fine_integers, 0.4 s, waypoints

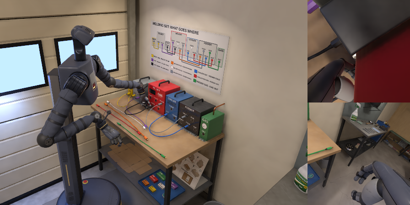R 289 -201 985, 16 10 -98, 86 -50 9, 23, tips 15 28 124, 24 66 126, 6 66 125, -10 41 66, -22 39 60. L 489 569 865, 65 -55 -52, 32 -42 85, 15, tips 14 -32 124, 24 -62 125, 6 -62 125, -10 -43 56, -22 -42 51. Base. Camera 505 -1532 1938, 1 90 -44, 100 0 3
28899,-20115,98467,-26955,-15637,-2975,2295,1498,2788,12437,2427,6577,12568,618,6589,12541,-970,4075,6614,-2151,3888,5957,48934,56935,86548,20261,7965,5701,1484,1422,-3179,12394,2380,-6156,12514,629,-6169,12471,-1047,-4315,5576,-2199,-4180,5079,0,0,0

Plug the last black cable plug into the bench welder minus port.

28862,-20182,98484,-26956,-15637,-2976,2309,1512,2793,12438,2427,6542,12570,663,6587,12539,-974,4069,6451,-2134,3890,5966,49104,57069,86691,20275,7992,5725,41,1794,-5551,11434,2161,-5108,12114,545,-5017,11921,-1069,-4347,5552,-2159,-4175,5077,3,1,-12
